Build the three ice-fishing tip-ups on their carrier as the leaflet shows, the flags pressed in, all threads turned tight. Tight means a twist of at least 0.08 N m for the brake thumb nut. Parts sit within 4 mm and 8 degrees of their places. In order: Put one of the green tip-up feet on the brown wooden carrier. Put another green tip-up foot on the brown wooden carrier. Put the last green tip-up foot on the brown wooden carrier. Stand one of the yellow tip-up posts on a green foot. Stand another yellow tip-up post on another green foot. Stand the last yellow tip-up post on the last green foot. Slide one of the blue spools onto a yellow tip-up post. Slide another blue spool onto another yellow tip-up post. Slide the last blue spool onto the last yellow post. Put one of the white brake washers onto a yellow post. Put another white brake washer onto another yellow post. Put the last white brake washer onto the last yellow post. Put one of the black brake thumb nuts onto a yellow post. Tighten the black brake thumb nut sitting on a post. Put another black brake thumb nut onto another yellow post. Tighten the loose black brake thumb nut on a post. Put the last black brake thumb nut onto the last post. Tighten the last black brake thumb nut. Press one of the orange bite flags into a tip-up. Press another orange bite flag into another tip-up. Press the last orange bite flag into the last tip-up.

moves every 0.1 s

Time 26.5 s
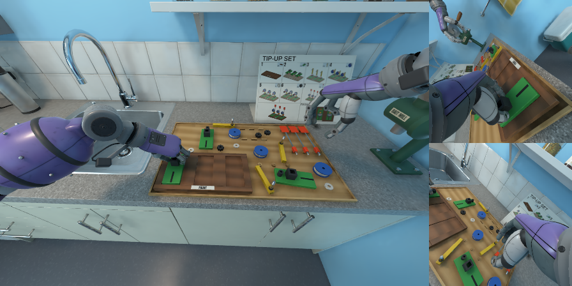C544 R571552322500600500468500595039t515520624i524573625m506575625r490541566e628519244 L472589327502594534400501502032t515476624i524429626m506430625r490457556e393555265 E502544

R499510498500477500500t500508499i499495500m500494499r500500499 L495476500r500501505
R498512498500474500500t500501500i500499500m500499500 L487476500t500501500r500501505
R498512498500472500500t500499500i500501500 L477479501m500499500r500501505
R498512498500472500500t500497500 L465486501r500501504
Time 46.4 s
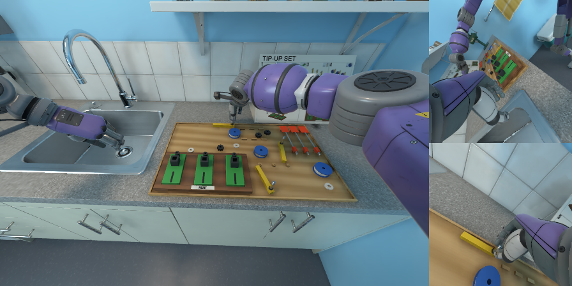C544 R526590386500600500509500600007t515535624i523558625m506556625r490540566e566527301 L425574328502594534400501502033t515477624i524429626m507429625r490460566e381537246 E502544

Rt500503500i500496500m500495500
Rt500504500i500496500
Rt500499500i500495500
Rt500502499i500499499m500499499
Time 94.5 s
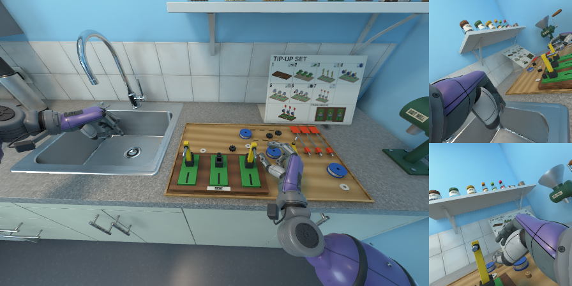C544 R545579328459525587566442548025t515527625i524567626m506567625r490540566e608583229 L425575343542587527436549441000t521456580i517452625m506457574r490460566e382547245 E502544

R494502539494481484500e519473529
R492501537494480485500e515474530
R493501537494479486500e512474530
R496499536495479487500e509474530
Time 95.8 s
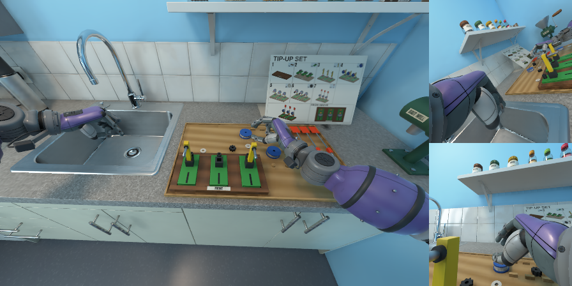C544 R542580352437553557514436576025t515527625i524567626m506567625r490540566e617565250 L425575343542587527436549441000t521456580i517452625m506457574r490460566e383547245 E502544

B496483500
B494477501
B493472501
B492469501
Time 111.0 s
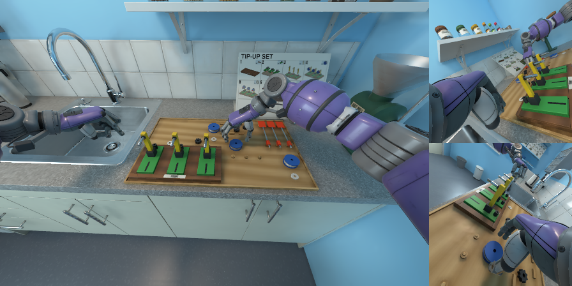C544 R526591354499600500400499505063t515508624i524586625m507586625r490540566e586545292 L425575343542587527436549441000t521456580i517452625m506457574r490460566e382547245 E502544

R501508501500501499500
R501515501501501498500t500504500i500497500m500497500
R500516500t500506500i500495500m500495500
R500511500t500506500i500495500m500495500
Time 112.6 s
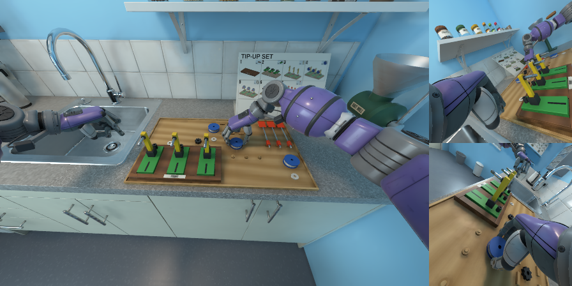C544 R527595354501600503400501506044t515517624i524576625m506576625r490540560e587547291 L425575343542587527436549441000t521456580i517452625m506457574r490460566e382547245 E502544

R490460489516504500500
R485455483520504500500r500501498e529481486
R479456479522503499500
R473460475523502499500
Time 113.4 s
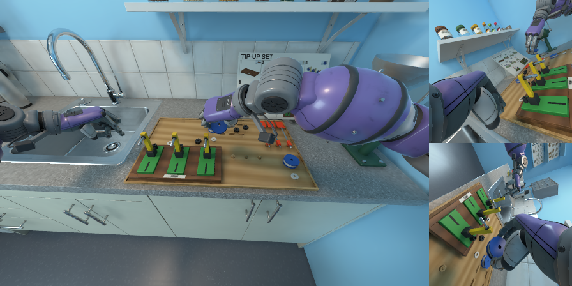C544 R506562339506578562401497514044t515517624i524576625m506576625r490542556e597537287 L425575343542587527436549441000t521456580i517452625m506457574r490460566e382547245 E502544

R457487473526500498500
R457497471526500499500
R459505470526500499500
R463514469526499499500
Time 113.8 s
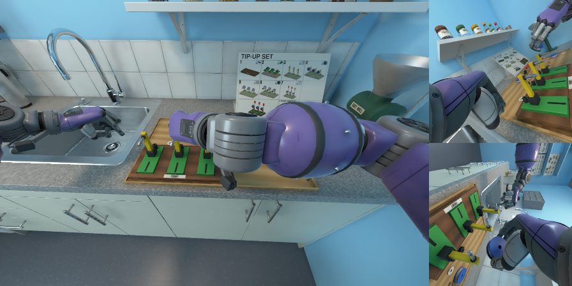C544 R488559327508550586401494513044t515517624i524576625m506576625r490542556e581544295 L425575343542587527436549441000t521456580i517452625m506457574r490460566e382547245 E502544

R467521470525498499500e458532504
R472524474523498499500e464530500
R477525480521498499500e471527497
R483522492518498499500e482520495
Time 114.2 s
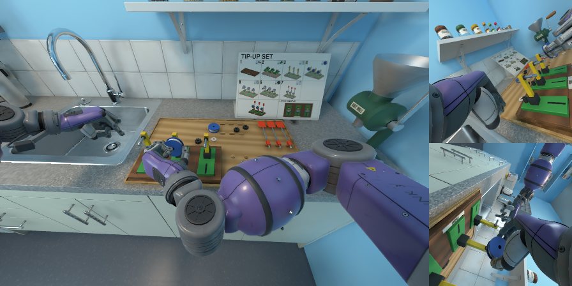C544 R476568317506518598401492508044t515517624i524576625m506576625r490542556e566557295 L425575343542587527436549441000t521456580i517452625m506457574r490460566e382547245 E502544

R488517503515499499500e491512496
R494511509511499499500
R498507510507499500500
R500502506503499500500
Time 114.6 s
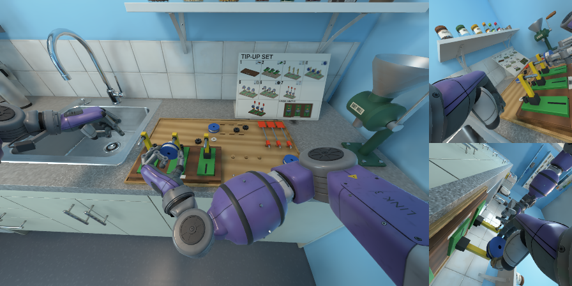C544 R472573319505501600400491505044t515517624i524576625m506576625r490542556e564561294 L425575343542587527436549441000t521456580i517452625m506457574r490460566e382547245 E502544

R500500502
hold
R500500501
hold
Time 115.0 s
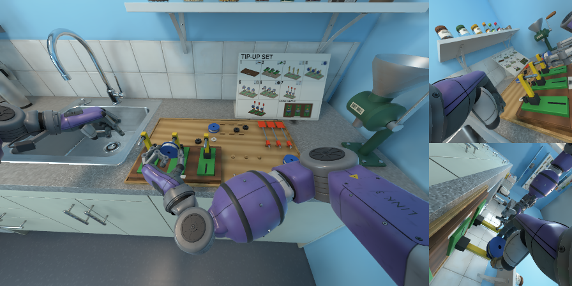C544 R472573320504500600400492504044t515517624i524576625m506576625r490542556e564561294 L425575343542587527436549441000t521456580i517452625m506457574r490460566e382547245 E502544

R500499501501500500500
R500499501501501500500
R500499502
R500499503
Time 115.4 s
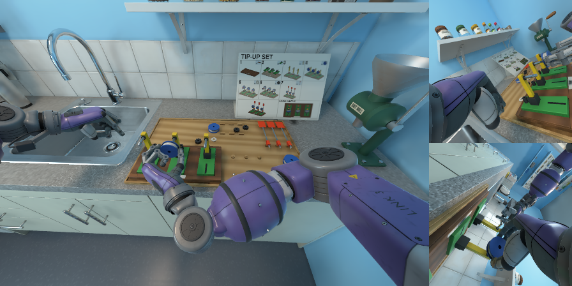C544 R472572320505499600400492505044t515517624i524576625m506576625r490542556e564561294 L425575343542587527436549441000t521456580i517452625m506457574r490460566e382547245 E502544

R501499504
R501500506
R501500508
R500500510
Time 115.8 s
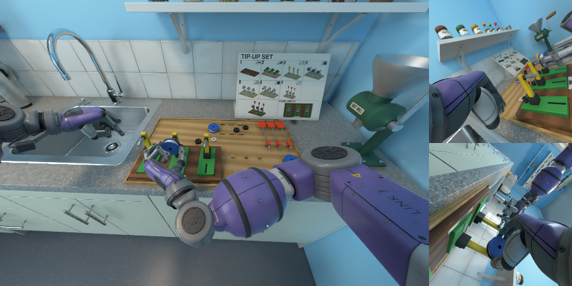C544 R473572323505499600400492505044t515517624i524576625m506575625r490542556e565560294 L425575343542587527436549441000t521456580i517452625m506457574r490460566e382547245 E502544

R500501512
R501501513e502495502
R501501512e502494503
R501500511
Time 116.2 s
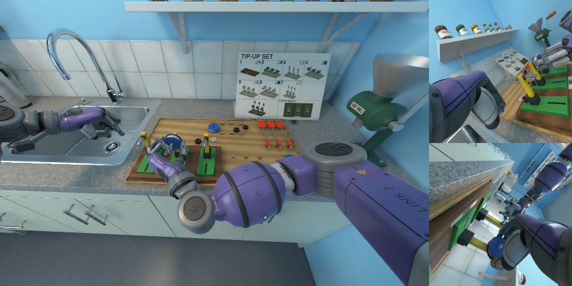C544 R473572328505499600400492505044t515517624i524576625m506575625r490542556e566558295 L425575343542587527436549441000t521456580i517452625m506457574r490460566e382547245 E502544

R500500506
hold
R500500500
hold
Rt501513498i499493499m500494498r500501500
Rt500505500i500498500m500498500
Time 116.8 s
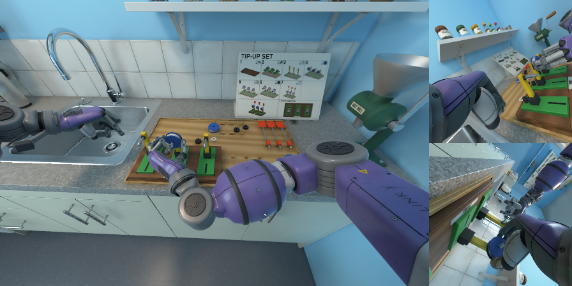C544 R473572330505499600400492505045t515516624i524576625m506576625r490543556e566558295 L425575343542587527436549441000t521456580i517452625m506457574r490460566e382547245 E502544

Rt500499500i500501500m500501500r500499500
Rt500499500i500501500m500501500r500499500
Rt500499500i500502500m500502500
Rt500498500i500502500m500502500
Rt500495500i500505500m500506500r500500502
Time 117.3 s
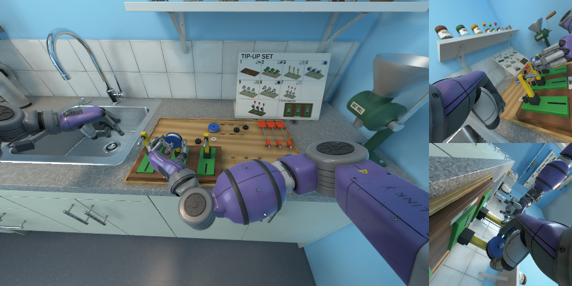C544 R473572330505499600400492505049t515514624i524579625m506578625r490542556e566558295 L425575343542587527436549441000t521456580i517452625m506457574r490460566e382547245 E502544

Rt500493500i500507500m500508500r500499505
R500500499t500495500r500499507
R500500495
R500500489499501501500r500499505
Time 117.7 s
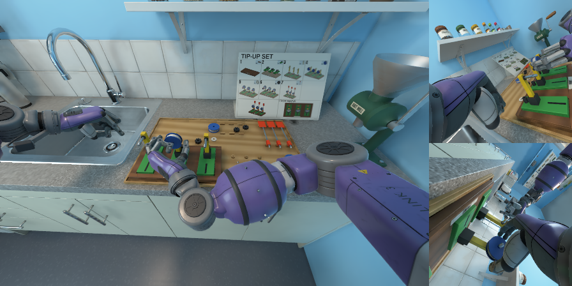C544 R473572329505499600400492505063t515508624i524585625m506586625r490541562e566558295 L425575343542587527436549441000t521456580i517452625m506457574r490460566e382547245 E502544

R502498482497503504500
R505494479495505506500r500500502
R513490482493508508500e498508496
R522486489491510509500e504504497
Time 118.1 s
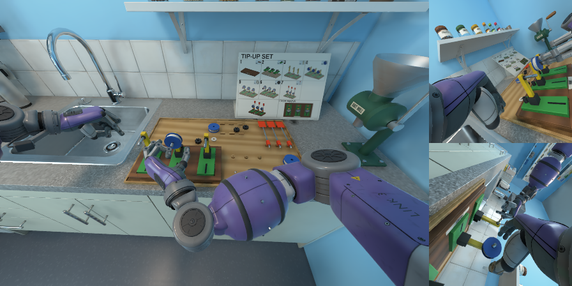C544 R476570321512507599402484513063t515508624i524586625m506586625r490540566e565562293 L425575343542587527436549441000t521456580i517452625m506457574r490460566e382547245 E502544

R533482498488512512500e514502496
R540481506486513514500e521502495
R545484511485514515500e526501493
R548490513485515515500e529501490
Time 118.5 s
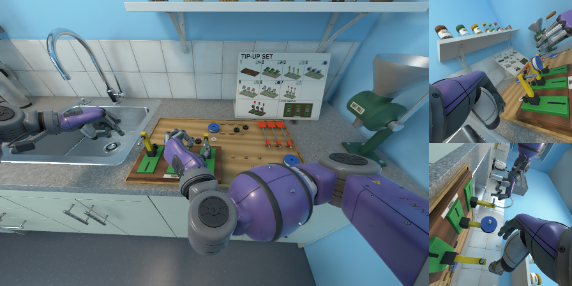C544 R493564322526531592411471535063t515507624i524586625m506586625r490540566e573563291 L425575343542587527436549441000t521456580i517452625m506457574r490460566e382547245 E502544

R550499514484516516500e532503486
R549508513484516516500e532505483
R550514512484516516500e534507479
R548516510485516516500e534505477
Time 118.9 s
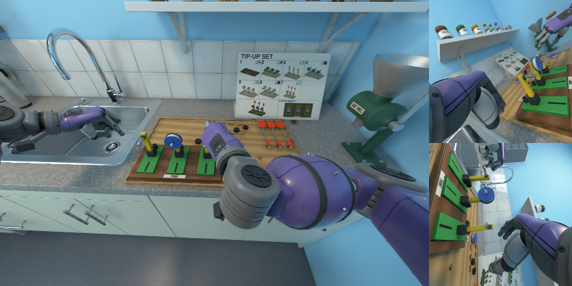C544 R515567327535558573431464562063t515507624i524586625m506586625r490540566e588564284 L425575343542587527436549441000t521456580i517452625m506457574r490460566e382547245 E502544

R549517509485516516500e535501475
R550515508485516516500e535497473
R552513507484516516500e536493472
R553510507484515516500e536488471
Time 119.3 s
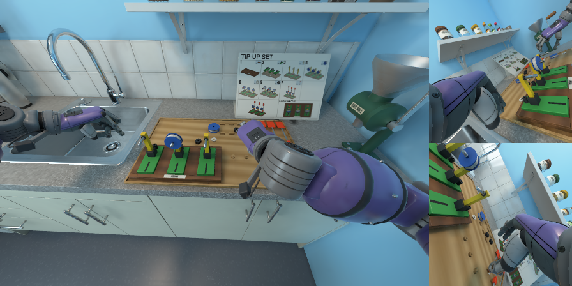C544 R537575330532581548457467584063t515507624i524586625m506586625r490540566e603563272 L425575343542587527436549441000t521456580i517452625m506457574r490460566e382547245 E502544

R553509508485515515500e533485471
R553510508485515515500
R553512507484515516500
R551515507484515516500
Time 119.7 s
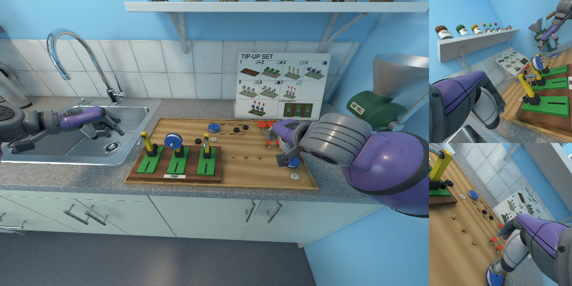C544 R559580332519596522484481597063t515507624i524586625m506586625r490540566e617557259 L425575343542587527436549441000t521456580i517452625m506457574r490460566e382547245 E502544

R543518506487514514500
R534521505489512512500
R521520503491508509500
R512516502494505506500
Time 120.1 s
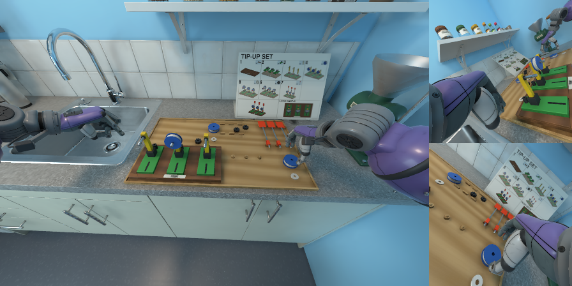C544 R573587333504600504502496600063t515507624i524586625m506586625r490540566e621554252 L425575343542587527436549441000t521456580i517452625m506457574r490460566e382547245 E502544

R505509501497503502500
hold
R499500500500500500500
hold
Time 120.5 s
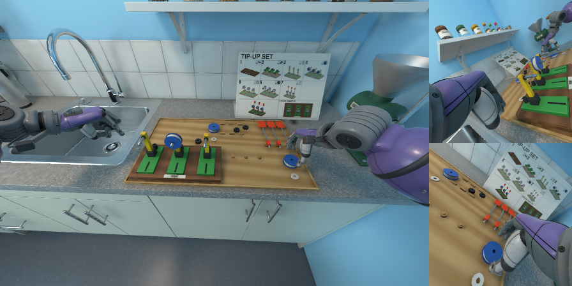C544 R574591333500600500505500600063t515507624i524586625m506586625r490540566e621554251 L425575343542587527436549441000t521456580i517452625m506457574r490460566e382547245 E502544

R500501500
R500508500501500500500
R499515499t500503500i500497500m500497500
R499516499t500505500i500495500m500495500
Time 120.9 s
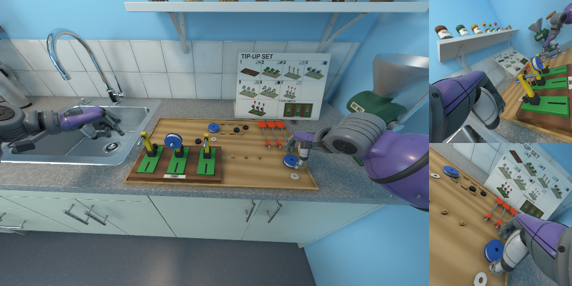C544 R574595333500600500505500600060t515509624i524584625m506584625r490540566e621555250 L425575343542587527436549441000t521456580i517452625m506457574r490460566e382547245 E502544

R499513500t500505500i500495500m500495500
R500508501t500505500i500495500m500495500
R500503500t500504500i500495500m500495500
Rt500504500i500495500m500495500
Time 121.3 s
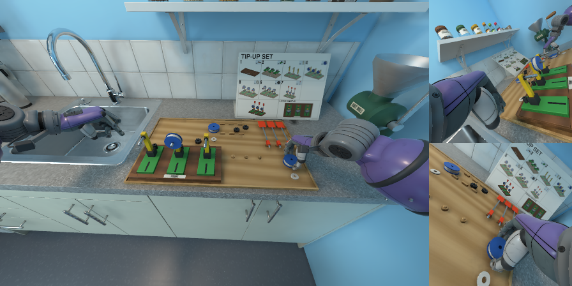C544 R574598333500600500505500600048t515514624i524578625m506578625r490540566e621557250 L425575343542587527436549441000t521456580i517452625m506457574r490460566e382547245 E502544

Rt500504500i500495500m500495500
Rt501500500i500499500m500499500
Rt501507499i500498499m500498499
Rt501514498i499495499m500495498r500500497
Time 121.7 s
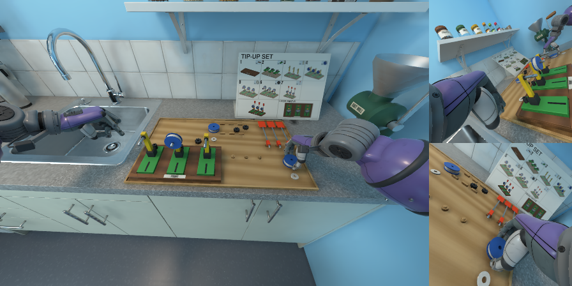C544 R574598333500600500505500600046t515515624i524576625m506576625r490540565e621557250 L425575343542587527436549441000t521456580i517452625m506457574r490460566e382547245 E502544

Rt501518497i499492499m500492498
R500499500r500500497
R499495500501499500500t501517497i499490499m500491498r500500497
R498490500502498498500
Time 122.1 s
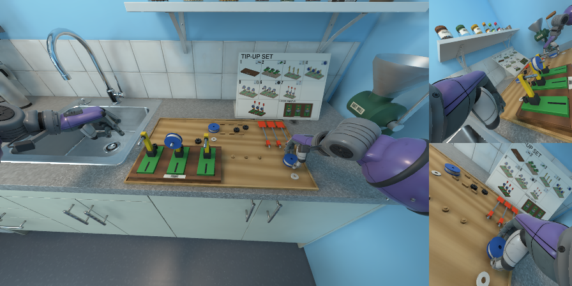C544 R574596333501600501504498600044t515516624i524576625m506576625r490540561e621556250 L425575343542587527436549441000t521456580i517452625m506457574r490460566e382547245 E502544

R492484499506494495500r500500497e501494502
R485481499509491492500r500501497e500495504
R476482499512488488500
R468487498514486486500
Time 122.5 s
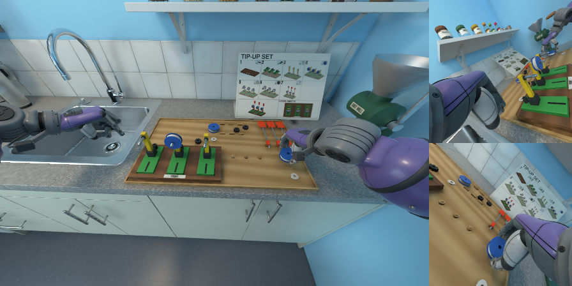C544 R566589333514598517488484598044t515516624i524576625m506575625r490541558e620556252 L425575343542587527436549441000t521456580i517452625m506457574r490460566e382547245 E502544

R462491497515485486500t500518497r500501498
R461495496516485485500
R461499493516485485500
R461501491516485485500
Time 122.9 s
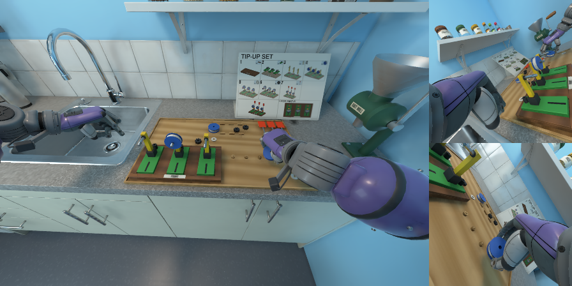C544 R550586332528586544462468587044t514516624i524576625m506575625r490542556e615563256 L425575343542587527436549441000t521456580i517452625m506457574r490460566e382547245 E502544

R462504488516485485500
R463505485516485485500e486518504
R464505483516485484500e486517502
R465503482516485484500e486517500
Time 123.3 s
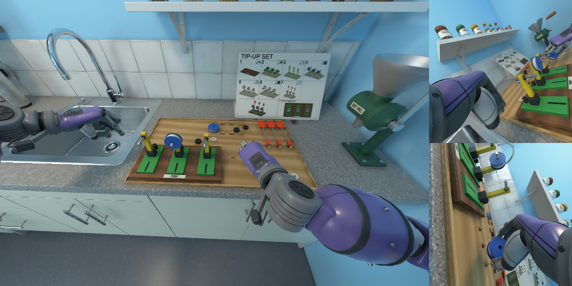C544 R535587326533565568436462567044t514516624i524576625m506575625r490542556e608572258 L425575343542587527436549441000t521456580i517452625m506457574r490460566e382547245 E502544

R466501480516485484500e487516499
R467499481516486485500e488514501
R467494483516486485500
R467491485516485484500
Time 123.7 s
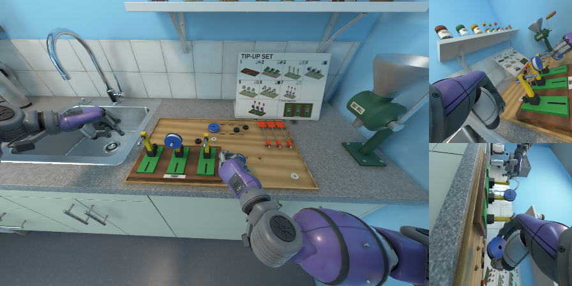C544 R520585319528539588416466542044t514516624i524576625m506575625r490542556e602578259 L425575343542587527436549441000t521456580i517452625m506457574r490460566e382547245 E502544

R468489486516485484500
R468487489516485484500
R469485492515486484500e491496516
R471485495514487484500e491492519
